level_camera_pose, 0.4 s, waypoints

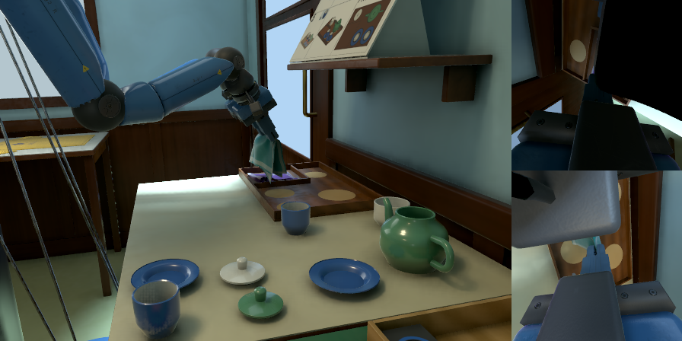R 36 166 1044, 44 82 37, 81 -54 22, 3. L 14 166 1135, 51 85 13, -82 53 -21, 3. Base. Camera 1088, -1 24 97, 100 3 0
R509541511544582537581446522003 L504541534551585513418553479003 B500500500

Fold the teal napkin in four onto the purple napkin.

R523542531556571544572433518005 L518542554565575515427567483005
